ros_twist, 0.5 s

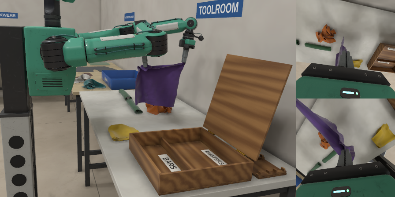R 538 105 1175, 18 2 -98, -52 -85 -11, 2. L 770 109 1202, -14 -1 -99, 3 -100 1, 2. Base. Camera 106 -1420 1378, 28 93 -24, 96 -28 4

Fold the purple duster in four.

right_twist: {linear: {x: 0.000, y: 0.000, z: 0.000}, angular: {x: 0.00, y: 0.00, z: 0.00}}
right_gripper: {position: 0.000}
left_twist: {linear: {x: 0.000, y: 0.000, z: 0.000}, angular: {x: 0.00, y: 0.00, z: 0.00}}
left_gripper: {position: 0.000}
cmd_vel: {linear: {x: 0.000, y: 0.000}, angular: {z: 0.000}}
